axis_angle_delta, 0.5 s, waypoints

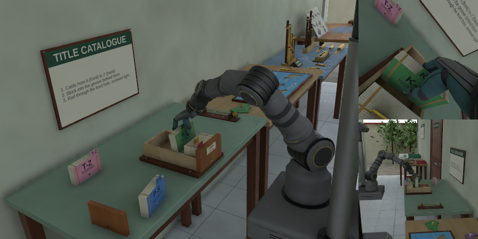R 540 -31 107, -1 1 -100, 100 0 -1, 24, tips 13 21 104, 19 57 104, 3 58 105. Base. Camera -160 915 677, 55 -73 -39, -82 -57 -7

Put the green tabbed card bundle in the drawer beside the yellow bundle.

position: 1.0 0.1 0.3; rotation: 0.14 -0.83 -0.54 4.4; gripper: 1.0; thumb: 0.3 2.6 -0.9; index: -0.1 -1.6 -0.5; middle: 0.1 -0.8 -0.3
base: 0.0 0.0 0.0
